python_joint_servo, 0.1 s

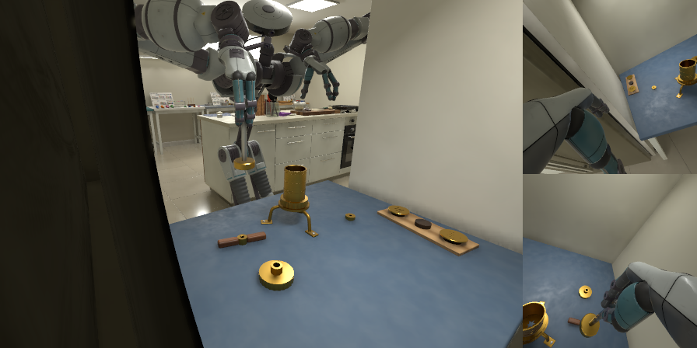R joints 36 106 -17 117 70 -68 69, 569 -598 325, 0 0 -100, 78 -62 0, 0, tips 24 47 152, 34 65 154, 9 66 154. L joints 140 28 -94 144 81 -90 116, 416 -27 361, 0 0 -100, -100 0 0, 119, tips 21 13 152, 30 -130 154, 6 -130 154. Torso joints 510. Base. Camera 1041 -1027 398, -65 68 -33, 72 69 1
right.servo_j([0.632, 1.842, -0.294, 2.045, 1.215, -1.187, 1.203])
right.gripper.move(0.000)
right.move_thumb(0.024, 0.047, 0.152)
right.move_index(0.034, 0.065, 0.154)
right.move_middle(0.009, 0.066, 0.154)
left.servo_j([2.439, 0.496, -1.645, 2.510, 1.417, -1.575, 2.017])
left.gripper.move(0.119)
left.move_thumb(0.021, 0.013, 0.152)
left.move_index(0.030, -0.130, 0.154)
left.move_middle(0.006, -0.130, 0.154)
torso.move(0.510)
base.move(0.000, 0.000, 0.000)

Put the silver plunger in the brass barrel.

right.servo_j([0.493, 1.765, -0.077, 2.063, 1.177, -1.320, 1.250])
right.move_thumb(0.024, 0.067, 0.144)
right.move_index(0.031, 0.054, 0.149)
right.move_middle(0.008, 0.055, 0.148)
left.servo_j([2.442, 0.497, -1.641, 2.512, 1.420, -1.575, 2.019])
base.move(0.000, 0.000, -0.001)
